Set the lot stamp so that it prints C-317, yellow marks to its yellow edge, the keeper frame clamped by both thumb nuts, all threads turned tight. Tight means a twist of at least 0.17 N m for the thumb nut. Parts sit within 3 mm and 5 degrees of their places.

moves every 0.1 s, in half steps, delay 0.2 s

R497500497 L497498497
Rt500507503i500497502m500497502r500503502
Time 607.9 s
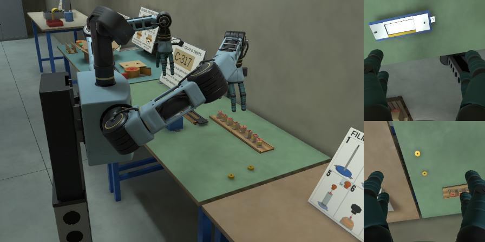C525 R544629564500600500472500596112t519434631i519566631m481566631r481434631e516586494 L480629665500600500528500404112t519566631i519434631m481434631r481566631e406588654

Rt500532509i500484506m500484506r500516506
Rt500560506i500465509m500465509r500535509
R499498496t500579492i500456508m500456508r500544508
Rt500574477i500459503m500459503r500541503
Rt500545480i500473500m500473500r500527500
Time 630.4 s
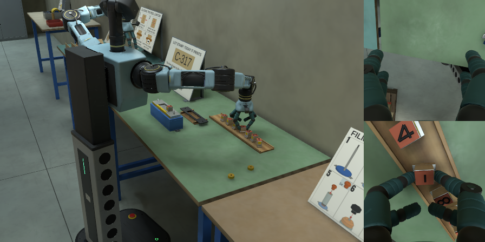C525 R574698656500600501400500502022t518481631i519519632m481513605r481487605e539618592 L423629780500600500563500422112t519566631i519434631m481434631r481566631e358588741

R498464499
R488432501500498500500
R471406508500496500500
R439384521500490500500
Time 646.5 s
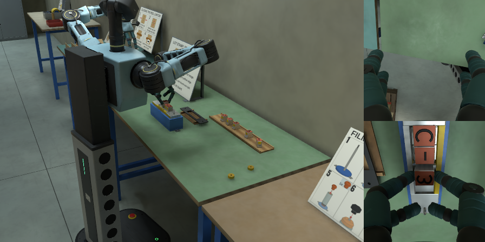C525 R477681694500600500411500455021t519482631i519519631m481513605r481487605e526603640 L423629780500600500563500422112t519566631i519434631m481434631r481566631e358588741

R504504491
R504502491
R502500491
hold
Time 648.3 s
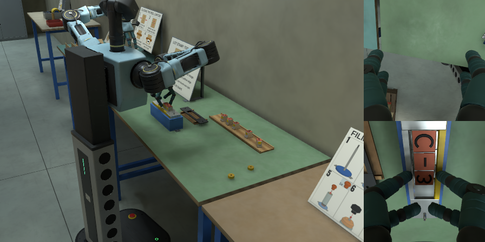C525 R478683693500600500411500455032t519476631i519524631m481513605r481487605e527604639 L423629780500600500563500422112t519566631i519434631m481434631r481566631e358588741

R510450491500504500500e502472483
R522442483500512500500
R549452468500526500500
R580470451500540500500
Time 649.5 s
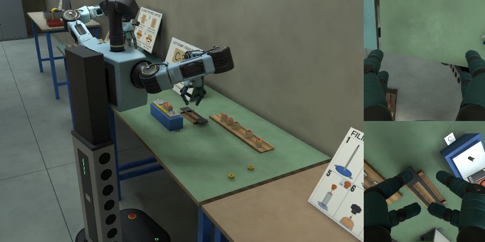C525 R517673670499600501402499520032t519476631i519524631m481513605r481487605e537601601 L423629780500600500563500422112t519566631i519434631m481434631r481566631e358588741

R668502381498588499500e473538389
R668502381498588499500e474536412
R666504379498588499500e474528430
R665512377498586499500
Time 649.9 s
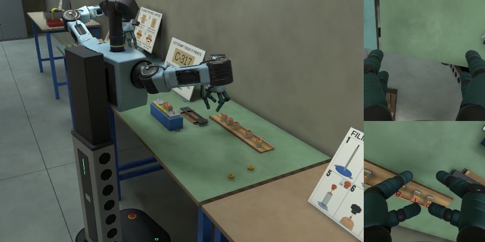C525 R543673653499600501421499561032t519476631i519524631m481513605r481487605e534606579 L423629780500600500563500422112t519566631i519434631m481434631r481566631e358588741

R665528376498586499500
R661550377498586499500
R648570384497580497500
R631584395497572497500
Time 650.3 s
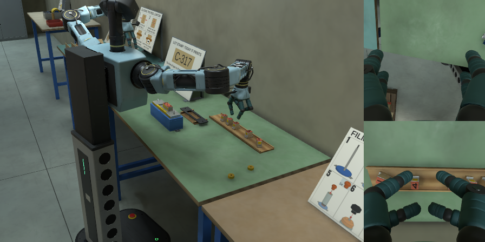C525 R568675635498600501456498590032t519476631i519524631m481513606r481487605e531611569 L423629780500600500563500422112t519566631i519434631m481434631r481566631e358588741

R602576418497556497500
R571558441497540497500
R540534464
R520518482499512496500
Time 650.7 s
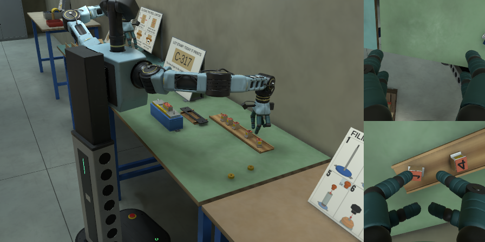C525 R588687621498600501492499600032t519476631i519524631m481513605r481487605e532615571 L423629780500600500563500422112t519566631i519434631m481434631r481566631e358588741

hold
hold
hold
R499500498499500498500
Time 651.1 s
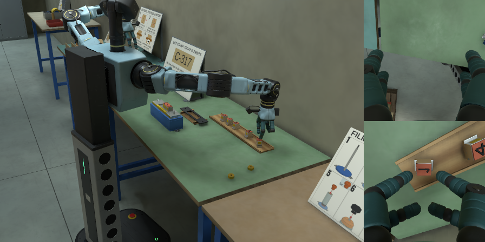C525 R591690618499600500499500600032t519476631i519524631m481513606r481487605e533616572 L423629780500600500563500422112t519566631i519434631m481434631r481566631e358588741

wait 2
R498504499
R496512499
R496528499
R498538499
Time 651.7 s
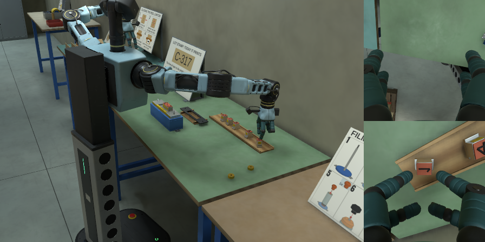C525 R592690617500600500499500600032t519476631i519524631m481513606r481487605e533616572 L423629780500600500563500422112t519566631i519434631m481434631r481566631e358588741

R498538499
R498532499
R498520499
hold
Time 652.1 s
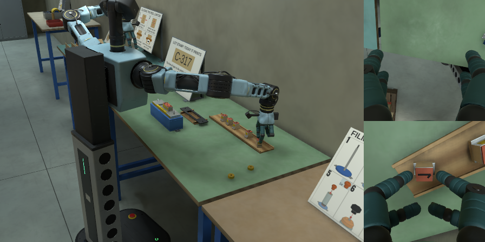C525 R591696617500600500499500600032t519476631i519524631m481513606r481487605e533617573 L423629780500600500563500422112t519566631i519434631m481434631r481566631e358588741

hold
hold
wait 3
R498498501
hold
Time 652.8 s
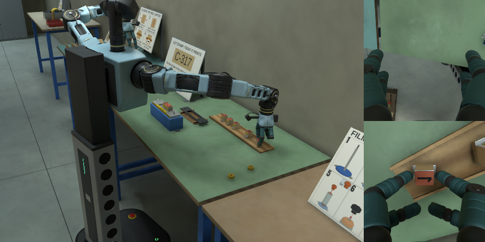C525 R591698617500600500499500600032t519476631i519524631m481513606r481487605e533618573 L423629780500600500563500422112t519566631i519434631m481434631r481566631e358588741

hold
Rt500506500i500494500
R498498499
hold
Ri500497500
Rt499502499i500495499
Rt499503499i500493499
Rt499504499i500491498
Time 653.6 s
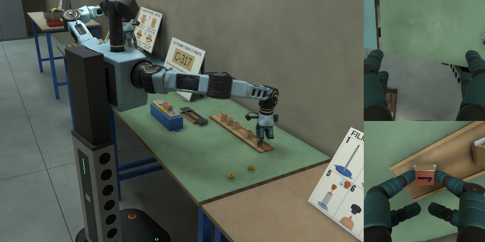C525 R591698618500600500499500600024t519481631i519521632m481513605r481487605e533618573 L423629780500600500563500422112t519566631i519434631m481434631r481566631e358588741

Rt500505499i500490497
Rt500506498i500490497
Rt501507498i500490496
hold
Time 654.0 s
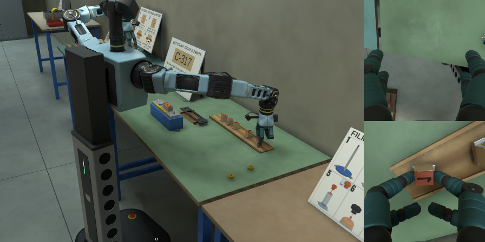C525 R591698617500600500499500600022t518481631i519519632m481513606r481487605e533618573 L423629780500600500563500422112t519566631i519434631m481434631r481566631e358588741

hold
R487484506500504500500
R473468516500508500500
R447438533500514500500
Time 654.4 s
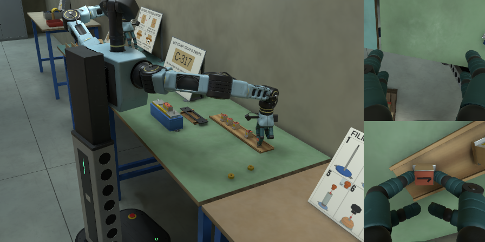C525 R591698617500600500499500600022t519481631i519519631m481513606r481487605e533618573 L423629780500600500563500422112t519566631i519434631m481434631r481566631e358588741

R419412552500522500500
R391390572500530500500
R368382584500538500500
R353388592499542502500e495470497
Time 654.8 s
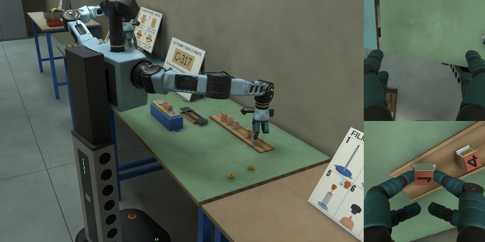C525 R585691622500600500505500600022t519481631i519519631m481513605r481487605e531616570 L423629780500600500563500422112t519566631i519434631m481434631r481566631e358588741

R348404596499544502500e503468512
R344432597499544502500e512466530
R344460597501544502500e519466545
R342480598501544502500e523462562
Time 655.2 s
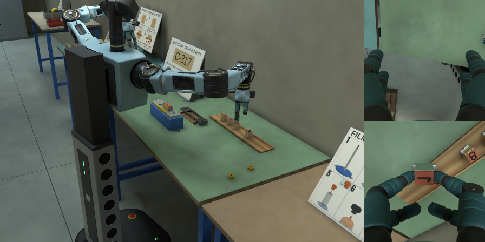C525 R565673636501600500526500597022t519481631i519519631m481513605r481487605e530613567 L423629780500600500563500422112t519566631i519434631m481434631r481566631e358588741

R342492598501544504500
R340496598501544504500
R340498598501544504500
R340500598501544504500e519454628
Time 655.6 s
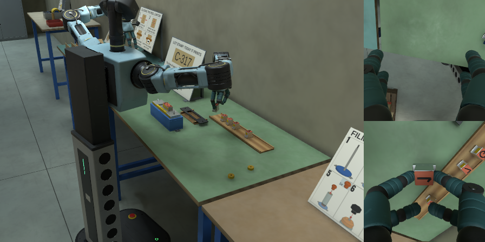C525 R541668651502600499548500588022t519481631i519519631m481513605r481487605e533607575 L423629780500600500563500422112t519566631i519434631m481434631r481566631e358588741

R338500599503544503500e508452643
R338502599503542503500e495454655
R338500599503542503500e481460663
R340502596501542504500e467468665
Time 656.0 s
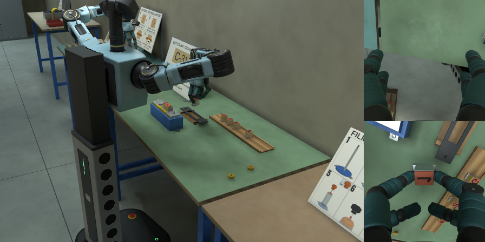C525 R517668667501600499567500574022t519481631i519519631m481513605r481487605e536600594 L423629780500600500563500422112t519566631i519434631m481434631r481566631e358588741

R347502592502542501500e453474658
R367506581503536503500e449484637
R391514563502530501500
R424532542503520503500
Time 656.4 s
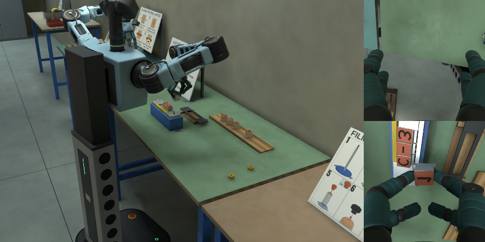C525 R494668682501600499582500558022t519481631i519519631m481513605r481487605e532594619 L423629780500600500563500422112t519566631i519434631m481434631r481566631e358588741

R453550524
R476552511
R488546503
hold
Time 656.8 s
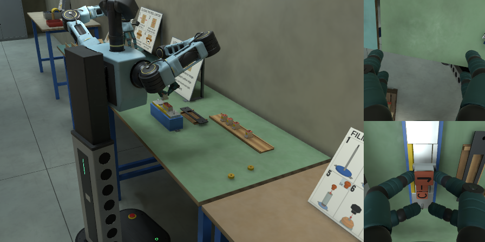C525 R480672690501600499588500547022t519481631i519519631m481513605r481487605e526594634 L422629780500600500563500422112t519566631i519434631m481434631r481566631e358588741

R498516499
hold
hold
hold
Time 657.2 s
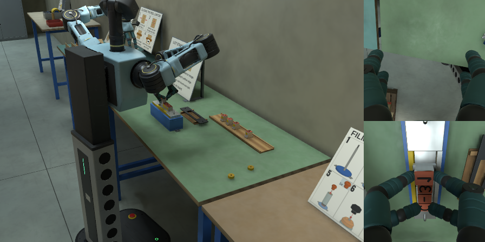C525 R479678691500600500589500546022t519481631i519519631m481513605r481487605e525597637 L423629780500600500563500422112t519566631i519434631m481434631r481566631e358588741

hold
hold
hold
R501498496
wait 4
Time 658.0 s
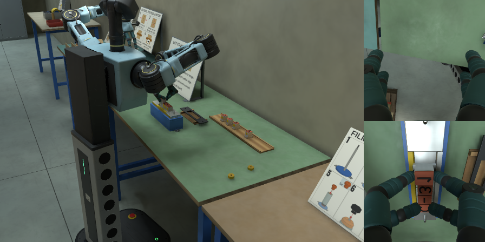C525 R479679691500600500589500546022t519481631i519519631m481513605r481487605e526597637 L423629780500600500563500422112t519566631i519434631m481434631r481566631e358588741

R502502493500502500500
R504504493
R504506493
R502508493
R500510494
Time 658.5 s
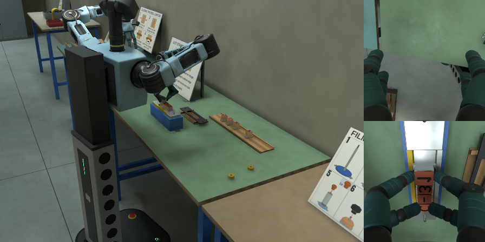C525 R479679691500600500589500545022t519481631i519519631m481513605r481487605e526597636 L423629780500600500563500422112t519566631i519434631m481434631r481566631e358588741

R500514494
R501514496
R501514496
R501510496
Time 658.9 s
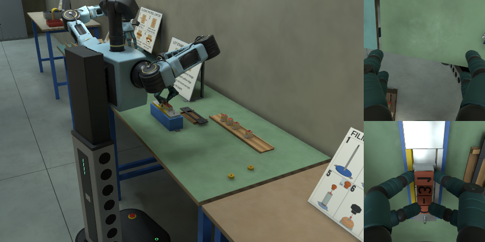C525 R479681690500600500589500545022t519481631i519519631m481513605r481487605e526597636 L423629780500600500563500422112t519566631i519434631m481434631r481566631e358588741

R502504493
hold
hold
hold
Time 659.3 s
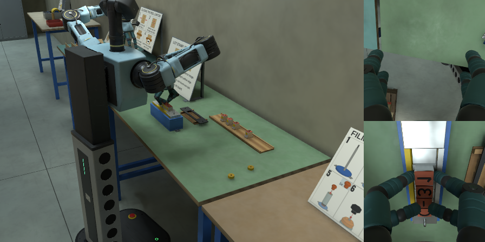C525 R480682690500600500589500545022t519481631i519519631m481513605r481487605e526598637 L423629780500600500563500422112t519566631i519434631m481434631r481566631e358588741

R499500496
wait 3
Rt500493500i500506500
Rt500487499i500509500
Rt500485499i500509500
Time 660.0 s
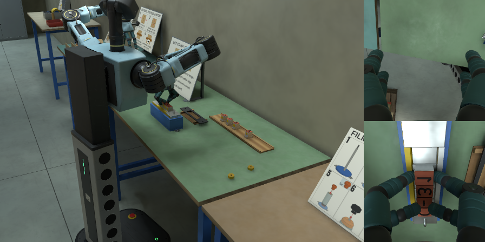C525 R480682690500600500589500545022t519481631i519519631m481513605r481487605e527598636 L423629780500600500563500422112t519566631i519434631m481434631r481566631e358588741

Rt500493500i500505500
Rt500503500i500499500
Rt500507501
Rt500507500
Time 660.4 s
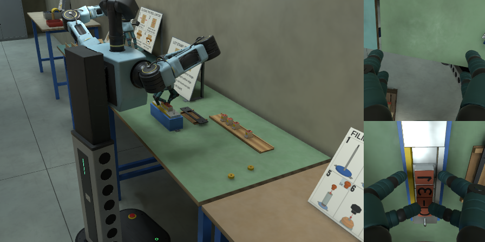C525 R480682690500600500589500545043t519468631i519527631m481513605r481487605e527598636 L423629780500600500563500422112t519566631i519434631m481434631r481566631e358588741

hold
Ri500499500
hold
hold
R499484498
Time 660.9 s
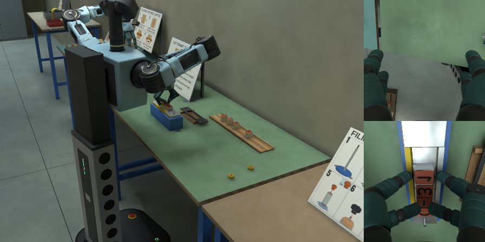C525 R480682690500600500589500545033t519476631i519524631m481513605r481487605e527598636 L423629780500600500563500422112t519566631i519434631m481434631r481566631e358588741

R501468498
R511450495
R526444489e507474465
R559454482500502500500
R593472474500504500500
